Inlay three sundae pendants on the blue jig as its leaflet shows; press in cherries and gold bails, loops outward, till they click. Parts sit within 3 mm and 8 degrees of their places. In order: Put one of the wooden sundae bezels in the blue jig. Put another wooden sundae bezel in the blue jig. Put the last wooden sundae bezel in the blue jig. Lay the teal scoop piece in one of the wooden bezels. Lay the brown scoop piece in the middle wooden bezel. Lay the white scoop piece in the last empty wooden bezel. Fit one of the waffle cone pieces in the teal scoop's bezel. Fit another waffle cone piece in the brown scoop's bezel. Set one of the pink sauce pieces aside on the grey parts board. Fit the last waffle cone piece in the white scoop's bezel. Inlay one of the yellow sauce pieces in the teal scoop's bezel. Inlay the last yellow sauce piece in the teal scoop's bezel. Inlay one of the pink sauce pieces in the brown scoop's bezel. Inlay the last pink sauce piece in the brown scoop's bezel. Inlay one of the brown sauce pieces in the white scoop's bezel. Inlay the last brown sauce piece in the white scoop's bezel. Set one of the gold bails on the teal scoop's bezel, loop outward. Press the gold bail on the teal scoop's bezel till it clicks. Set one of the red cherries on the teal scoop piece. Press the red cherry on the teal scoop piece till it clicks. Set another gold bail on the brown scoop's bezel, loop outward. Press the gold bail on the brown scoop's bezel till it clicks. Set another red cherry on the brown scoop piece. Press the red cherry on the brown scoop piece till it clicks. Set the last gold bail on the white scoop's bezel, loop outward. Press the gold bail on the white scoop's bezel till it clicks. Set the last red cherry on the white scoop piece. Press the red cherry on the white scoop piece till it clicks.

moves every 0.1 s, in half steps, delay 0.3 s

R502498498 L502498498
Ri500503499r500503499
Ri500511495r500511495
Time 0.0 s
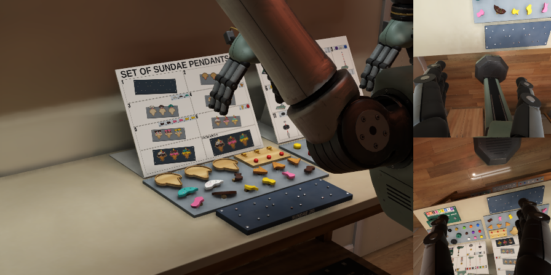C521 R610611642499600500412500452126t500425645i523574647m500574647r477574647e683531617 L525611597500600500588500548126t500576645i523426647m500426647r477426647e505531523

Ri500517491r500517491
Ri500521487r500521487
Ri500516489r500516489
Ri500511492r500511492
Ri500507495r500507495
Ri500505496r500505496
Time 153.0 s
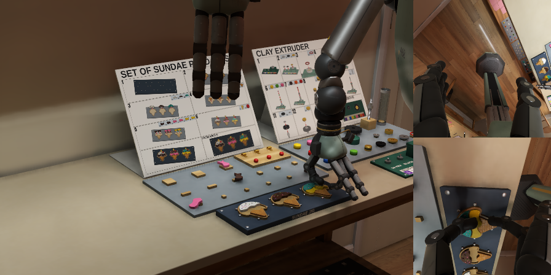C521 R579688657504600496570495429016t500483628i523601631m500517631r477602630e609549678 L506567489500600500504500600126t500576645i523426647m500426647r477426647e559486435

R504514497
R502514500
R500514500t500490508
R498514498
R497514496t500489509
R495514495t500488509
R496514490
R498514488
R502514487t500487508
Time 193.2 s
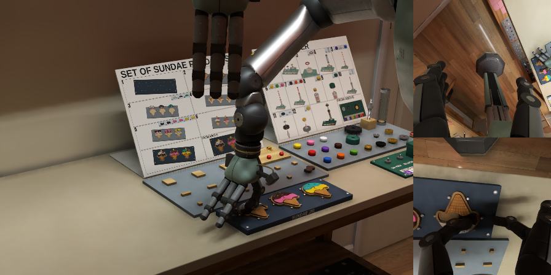C521 R524688617495600495432493427033t500474628i523602630m500525631r477603629e568575668 L506567489500600500504500600126t500576645i523426647m500426647r477426647e559486435

R504474501t500506499m500495500
R507470505500502500500m500495500
R518474519500510500500m500495500
R531482539500518500500t500500499m500499500
R547492563500530500500i500498502m500499499r500498501
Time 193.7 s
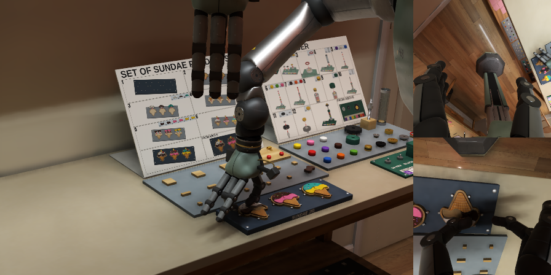C521 R524684618495600495432493427028t500476630i523602629m500522631r477603629e571573670 L506567489500600500504500600126t500576645i523426647m500426647r477426647e559486434

R559498581500538500500t500499500i500501500m500499500r500500499
R569498592500542498500r500501499
R571498595500544498500t500501500i500499501m500498500r500500501
R574500599500546498500t500502500i500499500m500500501r500501500
R572500597500546500500t500502499m500499499r500499501
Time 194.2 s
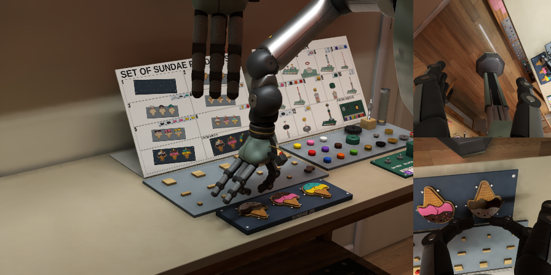C521 R535681634494600497416493447023t500478629i523603629m500519630r477601630e589564677 L506567489500600500504500600126t500576645i523426647m500426647r477426647e559486434

R572498599502546500500t500502500i500502498m500501500r500500499
R574498601502546500500i500502498
R574498599500546498500r500501499e554464497
R572498597500546498500e546472494
R564498588500540500500e534480494
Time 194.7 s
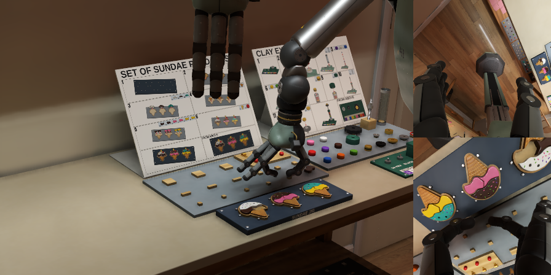C521 R554681662494600499401494487021t500479629i523599632m500518630r477601630e609552678 L506567489500600500504500600126t500576645i523426647m500426647r477426647e559486434

R556500576500534500500i500503498e526486496
R540504556500526500500
R526508534502516500500i500504496
R515510516502508500500
R505508503
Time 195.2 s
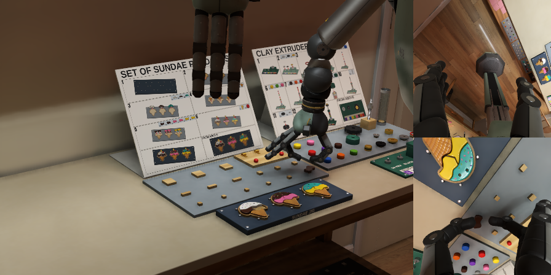C521 R571681686495600501403495525021t500480629i523599632m500519630r477603629e618546677 L506567489500600500504500600126t500576645i523426647m500426647r477426647e559486434

R502504498
hold
hold
R502512498
R500524500
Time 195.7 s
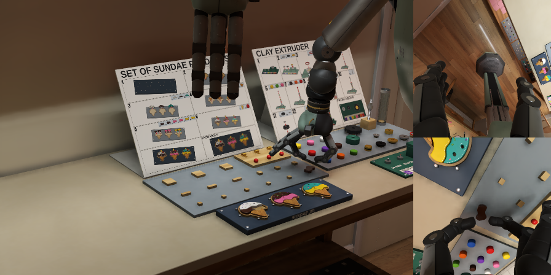C521 R573683690495600502405494530021t500480629i523602629m500519630r477603629e617547677 L506567489500600500504500600126t500576645i523426647m500426647r477426647e559486434

R498526500
R502518498
R502510498
R502504500500500500500
hold
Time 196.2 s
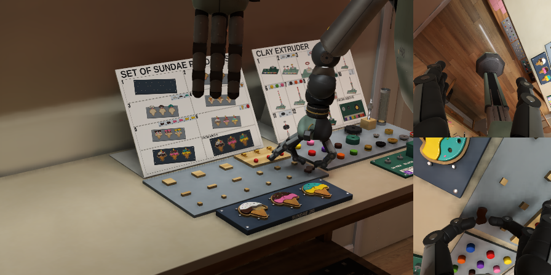C521 R573688690495600502405495530021t500480629i523602629m500519630r477603629e614550678 L506567489500600500504500600126t500576645i523426647m500426647r477426647e559486434

hold
Rt500502500m500499500
Rt500505500m500495500
hold
Rt500504500m500495500
Rt500503500m500495500
